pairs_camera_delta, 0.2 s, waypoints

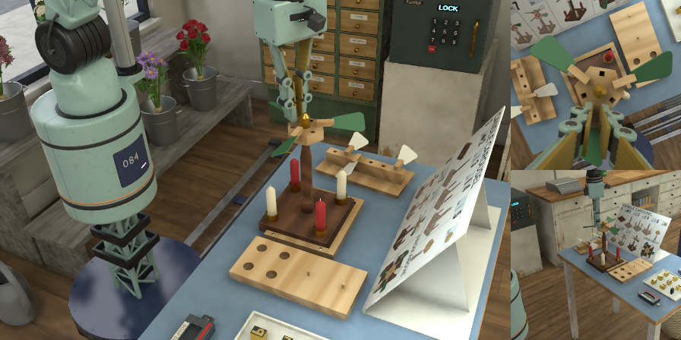R 84 -129 1111, 9 83 56, -86 35 -38, 11. Camera 1666, -7 -81 -58

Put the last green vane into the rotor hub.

position x=+0 y=+1 z=-1 grip=+10
